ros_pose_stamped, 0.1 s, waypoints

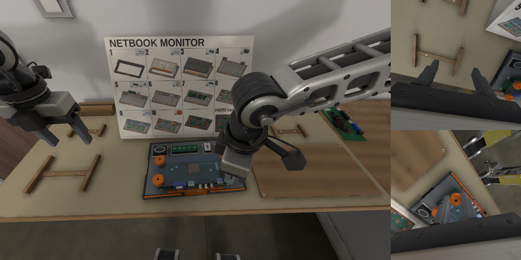R 300 -68 918, 0 0 -100, -95 32 0, 24. L 338 326 964, 0 0 -100, 15 -99 0, 70. Base. Head 4 47. Camera 119 5 1256, 68 4 -73, 7 -100 0
right_pose: {position: {x: 0.3002, y: -0.0679, z: 0.9176}, orientation: {x: 0.583, y: -0.812, z: 0.000, w: 0.001}}
right_gripper: {position: 0.0238}
left_pose: {position: {x: 0.3384, y: 0.3256, z: 0.9640}, orientation: {x: -0.997, y: -0.074, z: 0.000, w: 0.001}}
left_gripper: {position: 0.0701}
base: {forward: 0.0000, left: 0.0000, turn_left: 0.000}
head: {pan: 0.066, tilt: 0.821}

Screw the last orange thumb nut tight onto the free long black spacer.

right_pose: {position: {x: 0.3010, y: -0.0679, z: 0.9177}, orientation: {x: 0.271, y: -0.963, z: 0.000, w: 0.002}}
right_gripper: {position: 0.0000}
left_pose: {position: {x: 0.3380, y: 0.3252, z: 0.9636}, orientation: {x: -0.997, y: -0.075, z: -0.002, w: 0.001}}
head: {pan: 0.061, tilt: 0.821}
